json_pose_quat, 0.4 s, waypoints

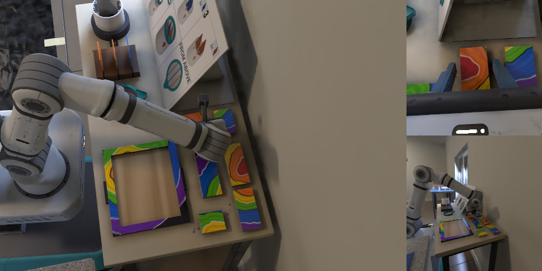R 516 28 26, -10 60 -79, 99 16 0, 62. Camera 446 -528 1138, 7 42 -90, 100 -8 4
{"arm": {"position": [0.516, 0.028, 0.026], "rotation": [0.246, -0.613, -0.721, -0.210], "gripper": 0.062}}

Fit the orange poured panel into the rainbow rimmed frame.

{"arm": {"position": [0.515, 0.028, 0.024], "gripper": 0.037}}
